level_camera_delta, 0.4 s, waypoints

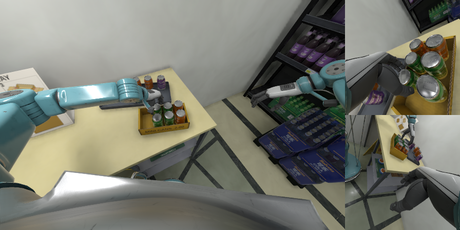R 431 427 339, 0 100 0, -94 0 34, 67, tips 15 6 125, 21 88 126, 4 88 125. L -85 472 372, 0 100 0, -48 0 -87, 61, tips 15 -9 124, 22 -85 125, 4 -84 125. Base. Camera 1420, 0 83 56, 100 0 0

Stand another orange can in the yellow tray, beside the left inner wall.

R500500500t500500500i500500500m500500500 L480442532500492500508t500504500i500496500m500496500 B500500500
